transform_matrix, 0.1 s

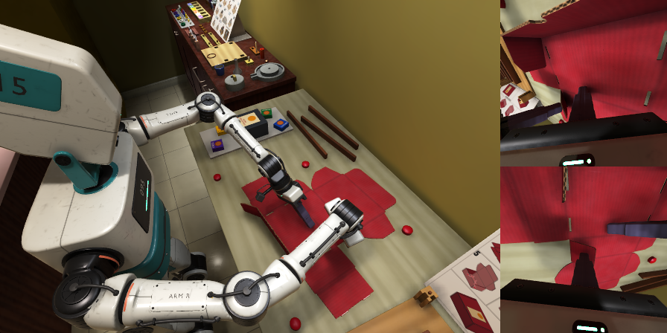R 677 -86 51, 22 33 -92, -18 94 29, 0. L 598 -24 18, 40 -46 -80, -24 79 -57, 0. Base. Camera 382 -484 874, 6 67 -74, 97 -21 -11
right matrix: -0.958 -0.180 0.224 0.677 -0.099 0.938 0.331 -0.086 -0.270 0.295 -0.917 0.051; gripper: 0.000
left matrix: -0.887 -0.238 0.396 0.598 -0.415 0.785 -0.459 -0.024 -0.202 -0.572 -0.795 0.018; gripper: 0.000
base: 0.000 0.000 0.000

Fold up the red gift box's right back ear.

right matrix: -0.953 -0.219 0.209 0.673 -0.131 0.920 0.369 -0.069 -0.273 0.324 -0.906 0.027
left matrix: -0.892 -0.246 0.379 0.594 -0.410 0.793 -0.451 -0.025 -0.189 -0.558 -0.808 0.005
